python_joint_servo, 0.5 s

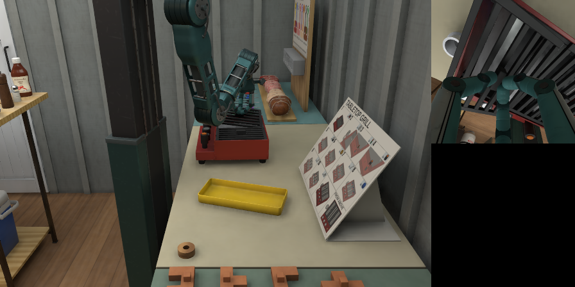R joints -69 9 119 28 -92 157, 148 370 143, -12 3 -99, 24 -97 -6, 6, tips 0 -19 153, 7 4 148, -7 4 148. Torso joints 792. Base. Camera 473 -1065 627, -27 88 -39, 96 28 -3
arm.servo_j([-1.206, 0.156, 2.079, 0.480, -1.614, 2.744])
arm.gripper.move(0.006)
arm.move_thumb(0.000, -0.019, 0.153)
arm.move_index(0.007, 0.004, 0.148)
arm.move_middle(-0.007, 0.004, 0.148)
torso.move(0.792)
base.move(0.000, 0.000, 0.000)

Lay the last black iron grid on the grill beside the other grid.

arm.servo_j([-1.230, 0.178, 2.059, 0.443, -1.641, 2.759])
arm.gripper.move(0.000)
arm.move_thumb(0.000, -0.002, 0.144)
arm.move_index(-0.002, -0.001, 0.142)
arm.move_middle(0.002, -0.001, 0.142)
